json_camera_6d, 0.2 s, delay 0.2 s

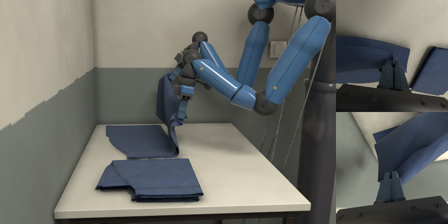R 20 -168 1644, -59 79 14, 7 23 -97, 4. L 51 12 1343, -18 96 21, 7 22 -97, 6. Base. Camera 466, 1 -97 -22
{"right": {"position": [0.020, -0.168, 1.644], "rotation": [0.805, 0.562, 0.191, 0.070, 0.229, -0.971], "gripper": 0.004}, "left": {"position": [0.051, 0.012, 1.343], "rotation": [0.981, 0.164, 0.106, 0.068, 0.222, -0.973], "gripper": 0.006}, "base": [0.000, 0.000, 0.000]}

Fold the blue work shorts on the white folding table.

{"right": {"position": [0.021, -0.168, 1.644], "rotation": [0.804, 0.563, 0.190, 0.069, 0.229, -0.971], "gripper": 0.002}, "left": {"position": [0.051, 0.012, 1.343], "rotation": [0.981, 0.164, 0.106, 0.068, 0.222, -0.973], "gripper": 0.005}, "base": [0.000, 0.000, 0.000]}
